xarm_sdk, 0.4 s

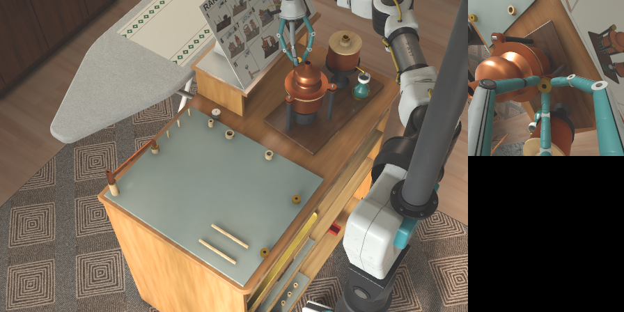R 545 -520 190, -28 22 -93, 41 -85 -32, 20, tips 0 -18 199, 11 9 197, -15 8 200. Base. Camera -146 678 1615, 37 -45 -81, -81 -58 -4
arm.set_servo_cartesian([545.3, -520.4, 190.3, -160.9, 8.5, 28.5])
arm.set_gripper_position(96)
arm.move_thumb(0.0, -17.6, 198.5)
arm.move_index(11.4, 8.8, 196.6)
arm.move_middle(-14.9, 8.0, 199.6)
base.move(0.0, 0.0, 0.0)

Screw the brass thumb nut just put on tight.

arm.set_servo_cartesian([543.5, -519.9, 188.5, -179.9, 21.1, -38.1])
arm.set_gripper_position(28)
arm.move_thumb(0.0, -16.6, 198.0)
arm.move_index(10.1, 8.1, 196.6)
arm.move_middle(-13.7, 6.2, 199.0)
base.move(0.0, -0.2, 0.0)
